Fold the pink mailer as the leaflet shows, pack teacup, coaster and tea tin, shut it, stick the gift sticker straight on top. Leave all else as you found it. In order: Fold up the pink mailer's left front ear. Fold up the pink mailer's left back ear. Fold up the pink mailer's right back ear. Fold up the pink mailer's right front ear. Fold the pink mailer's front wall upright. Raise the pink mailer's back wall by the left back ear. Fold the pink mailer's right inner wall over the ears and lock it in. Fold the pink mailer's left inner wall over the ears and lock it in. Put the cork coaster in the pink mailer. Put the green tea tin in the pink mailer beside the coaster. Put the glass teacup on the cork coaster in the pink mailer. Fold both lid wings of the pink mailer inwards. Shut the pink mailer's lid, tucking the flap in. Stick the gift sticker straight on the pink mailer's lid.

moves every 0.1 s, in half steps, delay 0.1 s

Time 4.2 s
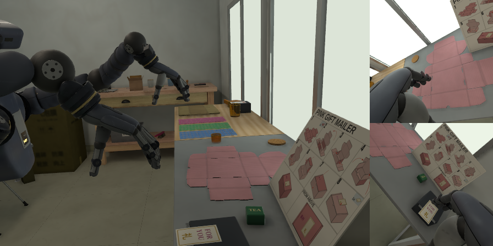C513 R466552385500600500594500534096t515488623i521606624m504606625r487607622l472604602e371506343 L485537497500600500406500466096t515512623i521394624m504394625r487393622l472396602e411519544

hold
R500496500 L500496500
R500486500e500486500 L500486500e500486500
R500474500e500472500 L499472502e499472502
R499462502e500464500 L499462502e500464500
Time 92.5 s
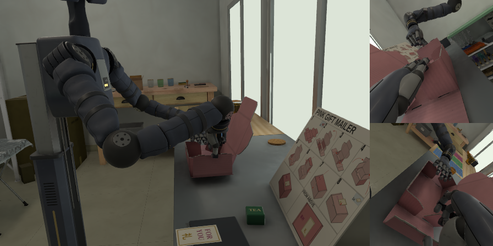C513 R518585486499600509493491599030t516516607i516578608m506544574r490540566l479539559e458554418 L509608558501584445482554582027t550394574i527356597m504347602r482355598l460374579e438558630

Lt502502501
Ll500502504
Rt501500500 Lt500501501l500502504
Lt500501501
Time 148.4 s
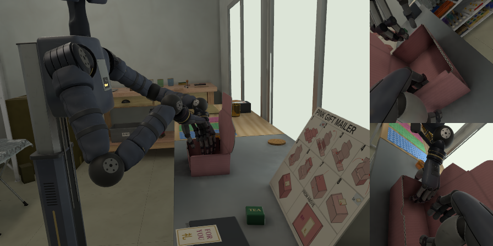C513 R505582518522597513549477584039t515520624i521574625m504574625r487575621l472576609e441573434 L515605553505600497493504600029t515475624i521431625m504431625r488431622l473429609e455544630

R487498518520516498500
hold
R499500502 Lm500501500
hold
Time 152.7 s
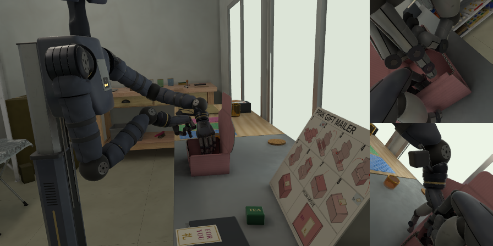C513 R501585554547586518576450540000t521544580i518546624m506544574r490540566l478539560e421584470 L515605553505600497493504600028t515475624i521431625m504432625r488431622l473429609e455544631

R498506512
R500510503
R500510497
R501510496
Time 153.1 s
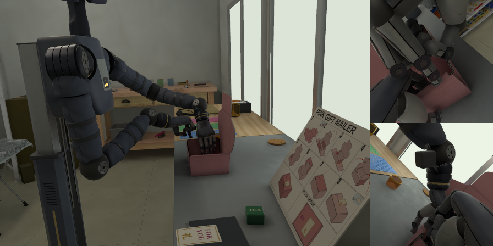C513 R501587556547586518576450541000t521544580i518546624m506544574r490540566l478539560e421584471 L515605553505600497493504600029t515475624i521431625m504432625r488431622l473429609e455544631

R500510494
R499512492i499502501
R502514488499500502500i499502501 Lm501500500
R503516487
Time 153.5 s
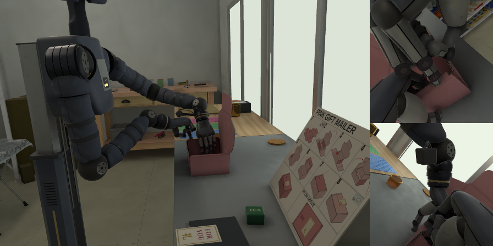C513 R501588555547586519576449540000t521544580i517549625m506544574r490540566l478539560e420584470 L514605554505600497493504600029t515475624i521431625m504432625r488431622l473429609e455544631

R505516488i500499500
R506516490 Lm500501500
Ri500498499
Ri500497499
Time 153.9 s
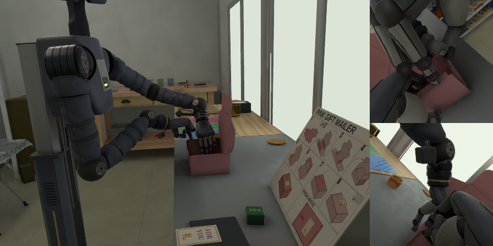C513 R500588555547586520576449541000t521545580i517550625m506544574r490540566l478539560e420584469 L514605554505600497493504600029t515475624i521431625m505431625r488431622l473429609e455544631

hold
R508520488
R508522488i500496499 Lm499501500
R507526485i500495498
R507528485
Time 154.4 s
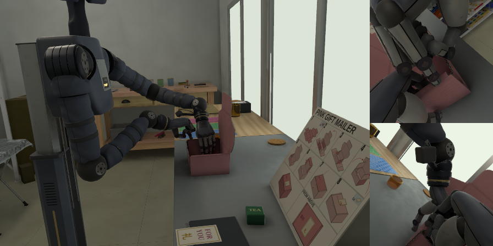C513 R500588555547586520576449541000t521545580i517550625m506544574r490540566l478539560e420584469 L514605554506600497493504600029t515475624i521431625m504431626r488431622l473429609e455544631

R509530484
R506532484i500495498
hold
hold
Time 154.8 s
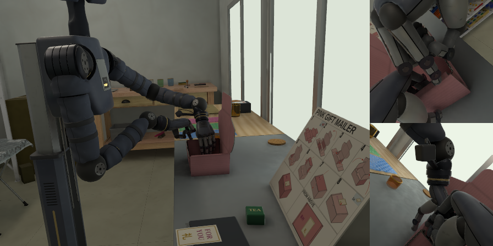C513 R501589554548585521575448540000t521545580i517549625m506544574r490540566l478539560e419584468 L514605554506600497493504600029t515475624i521431625m503432626r488431622l473429609e455544631

hold
hold
hold
hold
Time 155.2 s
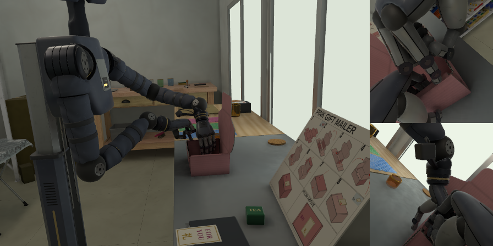C513 R501589554548585520575448540000t521545580i517549625m506544574r490540566l478539560e419584468 L514605553505600497493504600028t515475624i521431625m503432626r488431622l473429609e455544631

hold
Ri500495498
hold
hold
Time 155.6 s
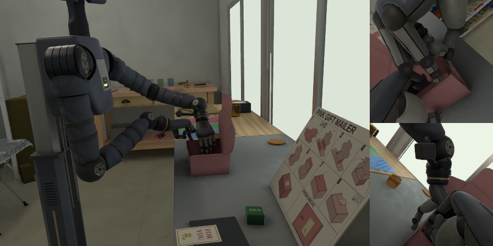C513 R501589554548585520575448540000t521545580i517549625m506544574r490540566l478539560e419584468 L514605554506600497493504600028t515475624i521431625m503432626r488431622l473429609e455544631

R505520494
R505512497496502505500 Lt500498500i500502500m501502499r500502500l500503500
R504502501 L504500501t500497499i500500501
R502494504i500496498 L503500505500502500500t501490498i500504499m500504499r500505500l500505500
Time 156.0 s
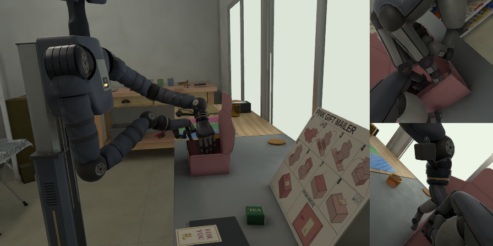C513 R501589554547586520576449540000t521544580i517547624m506544574r490540566l478539560e419584469 L514605553505600497493504600027t515475624i521432625m504432625r488432622l473430609e455544631

Lt502480494i500509497m500506498
R500498500i500497498 L502500504500502500500t503473490i499514495m500508497
Ri500500499 L502498504t502479492i499510497m500507498
Ri499502500 L502498504500502500500i499511497m500508498r500503500l500503500
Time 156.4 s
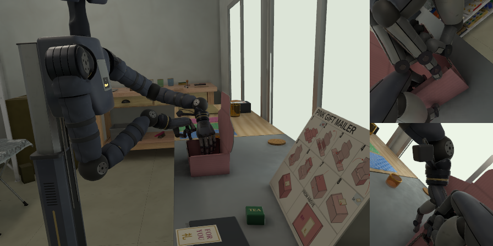C513 R501588554546587518577450540000t521544580i518544623m506544574r490540566l478539560e420584470 L515605555505600496494504600007t516461621i521439623m504438623r488436622l473434609e455544631

Ri499503501 L500500506t501487495i500512496r500503500l500504500
L500500506t501486495i500513496r500504500
Ri499501500 L499500507498500499500t501484494i500513496m501508498l499503500
Ri499502500 L499500507497500500500t501483493m501508497r500505498
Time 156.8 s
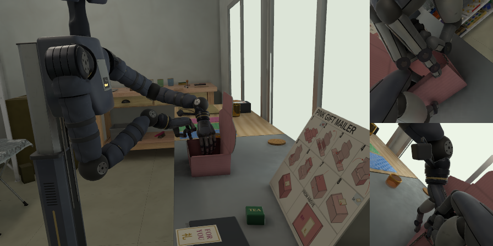C513 R501588555546587519577450540000t521544580i518545624m506544574r490540566l478539560e420584470 L515604555505600496495504600004t516459621i521440623m504440624r488439622l473438609e455544631

Li499515495m501510497r500506498l500503500
Lt501482492m500510496
hold
Ri499503501
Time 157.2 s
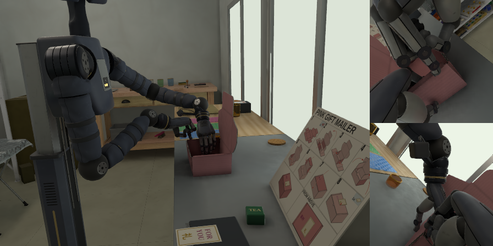C513 R501588555546587519577450540000t521544580i518545624m506544574r490540566l478539560e420584470 L515604556505600495496505600003t516459621i520441624m504441625r487441622l473440609e454544632

hold
Ri499504501
hold
Ri499504501 Lt501480492i500515494m501510496l501501500
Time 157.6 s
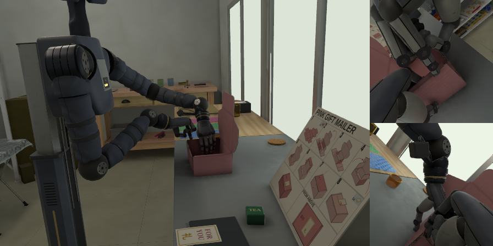C513 R501588555546587519577450540000t521544580i517547624m506544574r490540566l478539560e420584470 L515604556505600495496505600003t516460622i520441624m504441625r487441622l473441609e454544632

Lt500482493i500514495l500502499
R501498496i499505501 L500504500t499485494i500512495m500509496r501503499
R504498493i499506501 L497508500t499487495i499511496m500508496l500501500
R504502495i499504501 Lt499488496i499510497m500507497r500502499l500499500
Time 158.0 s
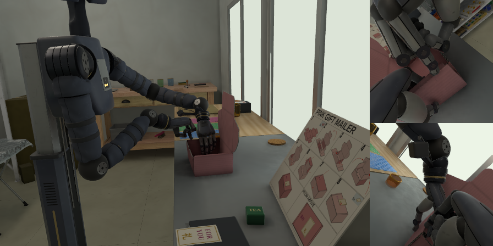C513 R501588554546587518577450540000t521544580i517547624m506544574r490540566l478539560e420584470 L515605556505600495495505600003t516460622i521441624m504442625r487442622l473442609e454544631

R503508497i500502501 Lt499489496i500509497m501506497l500500501
R500512497 Lt499490496i500508497r500501500
R501516496i500501500 Ll500501500
R501520496i500499500 Lt498491497l500502499
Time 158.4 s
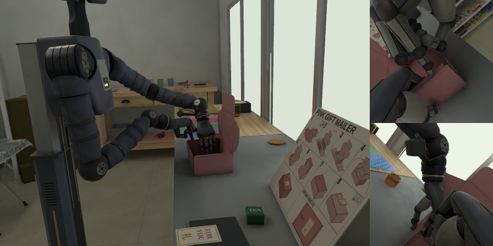C513 R502588553547586519576450540000t521545580i517550625m506544574r490540566l478539560e420584469 L515605556505600495495505600004t515461623i521442624m504442625r487442622l472442610e454544631

R501524496
Ri501495498
R504524495i500498499
Ri500497499 Lm500507497l501500500
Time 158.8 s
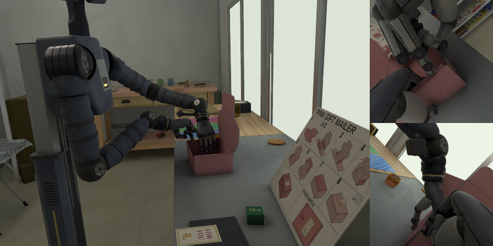C513 R501589553548586520576449540000t521545580i517551626m506544574r490540566l478539560e419584468 L515605556506600495495505600004t515462623i520442624m504442625r488442622l472443609e454544631

Ri500498500
Ri500496499 Lt499492498i500507498
R505524497 L499506502502500501500t499494498i500506498m500506497
R505524497i501494498 L500508500504500501500t499495498
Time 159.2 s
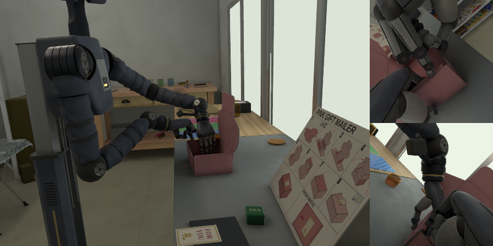C513 R501589553548586520576448540000t521545580i517551626m506544574r490540566l478539560e419584468 L515605556506600495495505600004t515462623i520442624m504442625r488442622l473442609e454544631

R505526497i501493498 L500510500i500505498m501505497
R505528497 L499514502504502501500t500496499
Ri501492497 L499516502506500502500m501504498
R503530497 L499516502506500502500
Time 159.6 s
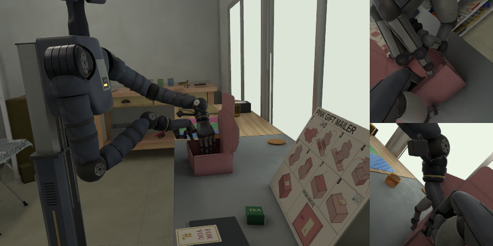C513 R502589553548585520576448540000t521545580i517550625m506544574r490540566l478539560e419584468 L515606556506600498495502600005t515462623i520442624m504443624r488443622l473443609e455544631

Ri501494498 L499516502i500503499
Ri501493498 Lm500503499r500502499
Li501502500
hold
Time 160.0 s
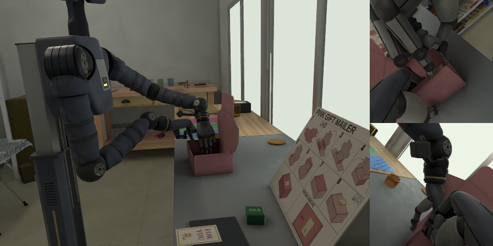C513 R502589553548585520576448540000t521545580i517550625m506544574r490540566l478539560e419584468 L515606556506600500495500600005t515463623i520442624m504443624r488443622l473443609e456544630

Ri501491497
hold
R504528498i502490496 Lt500496499m500502499r500501500
R504512498e507500498 L499512504t500499500i500501500m500501500r500501500
R503494497e511500499 L499508504t500501500i500499500m500499500r500499500l500499500
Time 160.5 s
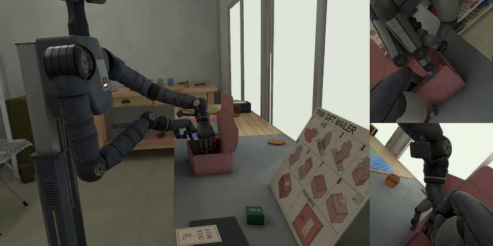C513 R502589553548585520576448540000t521545580i517549625m506544574r490540566l478539560e419584468 L515606556506600500495500600005t515463623i521442624m504443624r487443621l473443609e456544630

R501482483496494505500i501493498e520498480 L499506504t500502500i500498500m500498500r500498500l500498500
R498472465496486505500i501494497 L497502503t500500499i500500499m501500500r500499500l500499500
R500472438495476506500i499502501 L497498500t500501500i500499500m500499500r500499500l500499500
R502478418494468510500i499503501 L500492500t500506500i500495500m500494500r500494500l500494500
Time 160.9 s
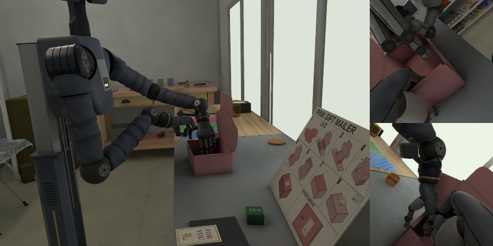C513 R502584545542588521573453549000t521544580i518541622m506544574r490540566l478539560e426583458 L515606556505600500496500600008t515464623i521440624m504441624r487442622l473441609e456544631

R504482409494466510500i499504502 L501456498t500508501i500492501m499492501r500491500l499489500
R506486406494468510500i500502501 L501416498t500506501i500495501m500495501r500493500l500492500
R506490403491472511500i500502501 L499404507t500505501i500497501m500496501r500495500l500494500
R507496399491476511500i500502501 L497414516500498500500t500505500i500497500m500496500r500496500l500496500e503458524
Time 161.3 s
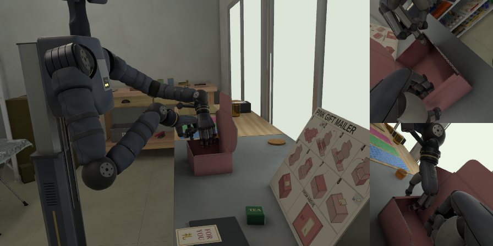C513 R503581527531592524564461566000t521544580i518546624m506544574r490540566l478539560e436576436 L515594556505600500496500600023t515471624i521433625m504434625r487434622l473432609e456540633

R508500397490478512500 L496440536500494500500t500505500i500497500m500496500r500496500l500495500
R510500396490478512500 L495470559500492500500l500497500
R508500397490478512500 L495488571499490502500t500505500i500495500m500496500r500495500l500495500
R508500397491478514500 L492492577499490502500l500497500
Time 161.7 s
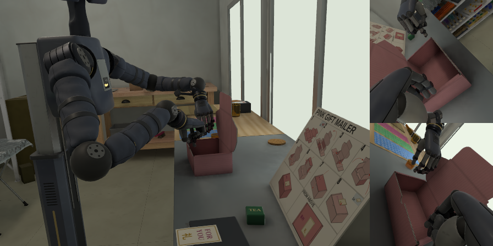C513 R504581504520596521554471579000t521545580i518548625m506544574r490540566l478539560e441558410 L514583566505600500491500600031t515477624i522430625m504430625r487429622l473427609e453533640

R508502397492480512500 L492494577500490500500t500506500i499494500m500494500r500494500l500495500
R508502397491482511500 L494494576500490500500t500503500i499497500m500496500r500497500l500497500
R506504397491480508500 L495494577500488500500t501506500i500495500m500494500r500495500l500494500
R506504397491480508500 L496494576500488500500t501503500i500497500m500497500r500497500l500497500
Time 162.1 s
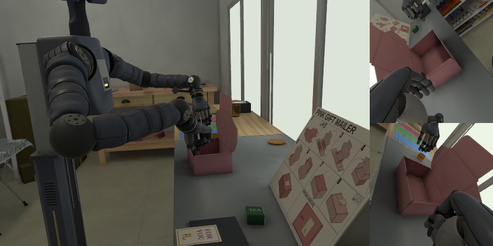C513 R506581481510598516543481588000t521545580i518548625m506544574r490540566l478539560e439538395 L512581583505600500482501598043t514482624i521424625m504424625r487423622l472422609e443528647

R506506397492482506500 L499494570499488502500t500506500i500494500m500494500r500494500l500494500
R506508397492484504500 L504496564500486503500t500503500i500497500m500497500r500497500l500497500
R506510397492484504500 L510498556502484501500t500506500i500494500m500494500r500494500l501497500
R506510397492484504500 L518498547500482500500t500503500i500498500m500498500r500498500l500498500
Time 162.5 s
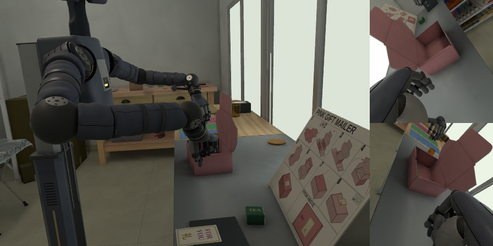C513 R508583457505599511532488594000t521545580i518548625m506544574r490540566l478539560e434528389 L512580598504600500472501596054t515488624i521418625m504418625r487418622l472416609e435524652

R506508397492484504500 L527500536500478500500t500506500i500494500m500494500r500494500l501497500
R506508397490484502500 L536502525500476500500t500503500i500498500m500498500r500498500l500497500
R506510397490484502500 L544502513500474500500t500506500i500494500m500494500r500494500l500495499e518500494
R504508402492484504500 L551502504499472502500t500502500i500498500m500498500r500498500l499497499
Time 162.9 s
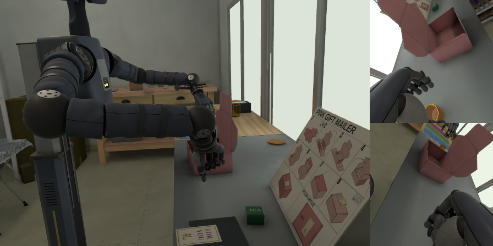C513 R509584434502600505520495598000t521545580i518548625m506544574r490540566l478539560e432525387 L519580606504600501456501590064t515493624i521413625m504413625r487413622l473411609e434523652

R503504437495490503500 L562504492497468500500t500506500i500494500m500494500r500494500l500494498
L568508481500466500500t500502500i500498500m500498500r500498500l500498499
R500502500 L572508477500466500500t500507500i500494500m500494500r500494500l500495498
L576506475498464499500t500502500i500498500m500498500r500498500l500499500
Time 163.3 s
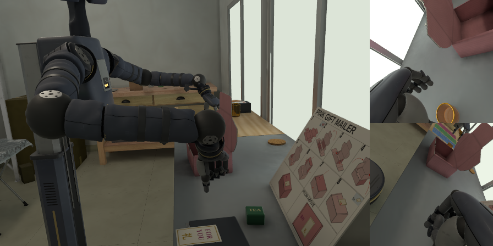C513 R510585423500600502514498599000t521545580i518548625m506544574r490540566l478539560e433525387 L533581604503600500435501576074t515498624i521408626m504408625r487408622l473406607e442526649

L579508472500464500500t500506500i500494500m500494500r500494500l500495498
L577508471500464500500t500502500i500498500m500498500r500498500l500498499
L577508471498462499500t500506500i500494500m500494500r500494500l500495498
L576508472500462500500t500502500i500498500m500498500r500498500l500498499
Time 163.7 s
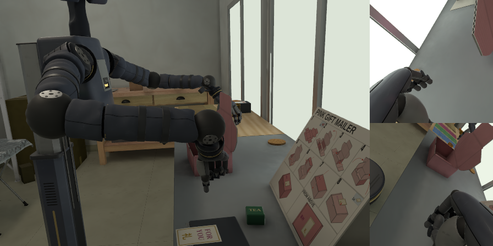C513 R510585423500600502514498599000t521545580i518548625m506544574r490540566l478539560e433525387 L552583597502600500415502552087t515504624i521401626m504402625r487401622l472401605e457530638

L576508472500464500500t500506499i500495499m500494500r500494500l500496498e559500445
L577508471500464497500t500503500i500498500m500497500r500497500l500498499
L577508471501464498500t500506499i500495499m500494500r500494500l500495497
L573508473500464500500i500497499
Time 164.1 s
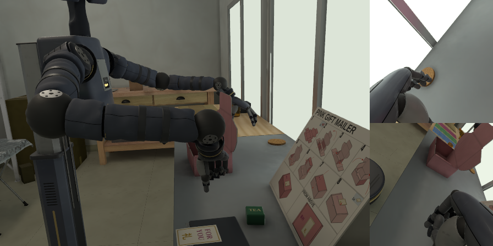C513 R510585423500600502514498599000t521545580i518548625m506544574r490540566l478539560e433525387 L567585592502600500405502530096t515510624i521397625m504397625r487397622l472398604e467531628

L548504483500476500500
Ll499498499
hold
L499500502
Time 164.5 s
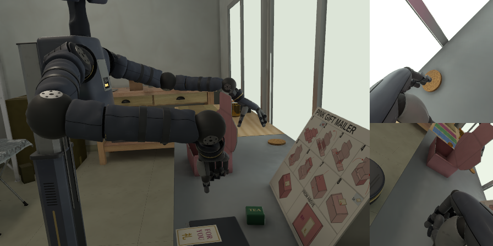C513 R510586423500600502514498599000t521545580i518548625m506544574r490540566l478539560e433525387 L576585589501600500401501516096t515513623i521397625m504394625r487393622l472396603e475530617

L500500500
hold
hold
hold
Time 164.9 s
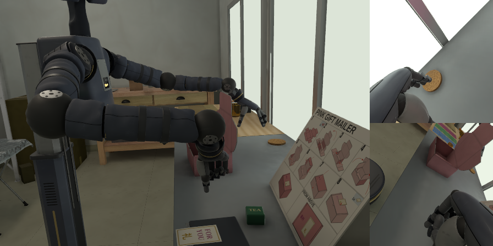C513 R510586423500600502514498599000t521545580i518548625m506544574r490540566l478539560e433525387 L576585589501600500401501516096t515513623i521397625m504394625r487393622l472396602e475530617

L498500499
hold
hold
L500500500
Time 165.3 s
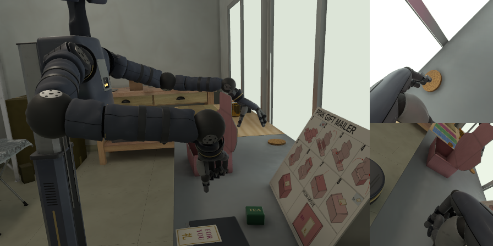C513 R510585423500600502514498599000t521545580i518548625m506544574r490540566l478539560e433525387 L576585589501600500401501516096t515513623i521397625m504394625r487393622l472396602e475531617

hold
Rt500500502i499502501
Rt500500513i498515504m500500510r500499504
Rt498485535i500533504m499508529r500499521l500497512
Rt495458541i502544501m498536545r498523548l499508536
Rt495447527i504538498m498558538r497558549l494539547
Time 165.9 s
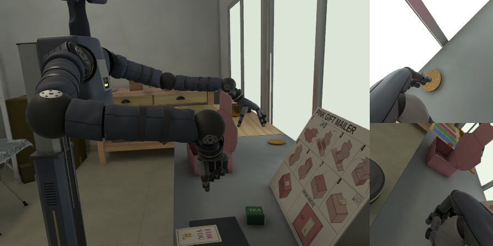C513 R510585423500600502514498599000t520543597i516562628m506544588r490538574l478537563e433525387 L576585589501600500401501516096t515513623i521397625m504394625r487393622l472396602e475531617

Rt497463509i504524497m499551519r498559530l493562529
Rt499482498i503517496r500538506l496554504
Rt500493498m500510499r500517498
Rr500509498l500511495
